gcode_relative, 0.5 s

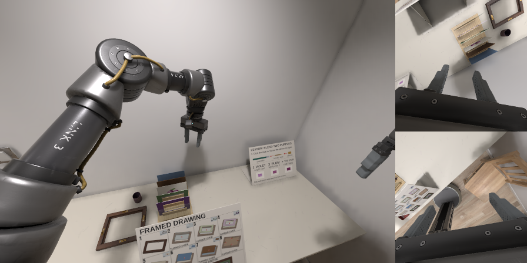R 454 -378 564, 0 0 -100, 0 -100 0, 110. L 609 167 453, -8 7 -99, 23 97 5, 50. Base. Head 14 32. Camera 139 23 821, 82 21 -53, 25 -97 0

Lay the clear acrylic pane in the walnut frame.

T2 G91 G1 X-37.6 Y46.0 Z-117.1 A0.1 B3.0 C-17.1 S26.1
